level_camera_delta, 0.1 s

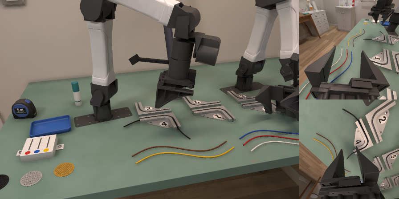R 16 340 639, -13 99 0, 16 2 99, 38. L 342 338 627, -81 19 -56, -53 20 83, 75. Camera 1244, -1 46 89, 100 3 0

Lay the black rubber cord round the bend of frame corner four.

R521486486500510492500
